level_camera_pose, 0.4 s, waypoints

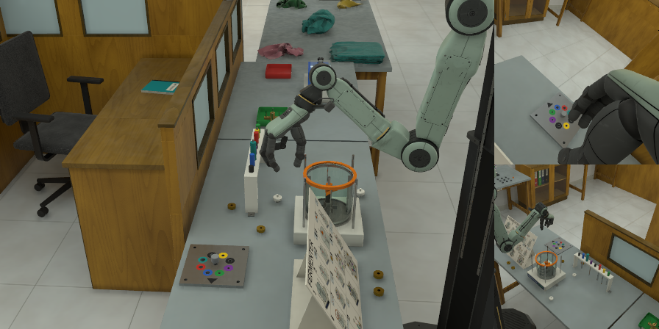R 85 811 1452, 6 99 -13, -98 3 -18, 42, tips 20 24 149, 31 85 150, 8 85 150, -13 48 80. Base. Camera 1151, -1 49 87, 100 3 0
R521703613506599487402503482042t500500500i500500500m500500500r500500500 B500500500

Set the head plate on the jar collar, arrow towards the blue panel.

R522703613506599487402503482038t500503500i500501500m500501500r500500499 B575504558
